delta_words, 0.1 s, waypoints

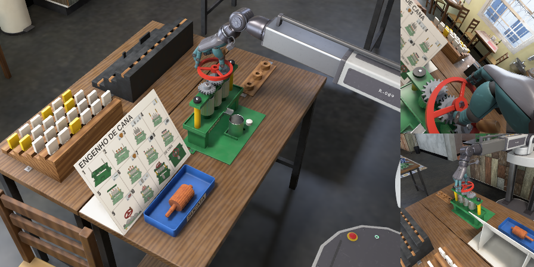R 26 1030 1389, 1 100 0, -96 1 28, 72, tips 15 4 123, 24 91 123, 7 90 123, -8 29 64, -17 31 56. Base. Camera 1324, 0 70 71, 100 0 0

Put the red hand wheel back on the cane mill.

R right 1 down 2 tipaway 0 close 14t502537493i499483501m499481498r500500499l501499502 B499500500
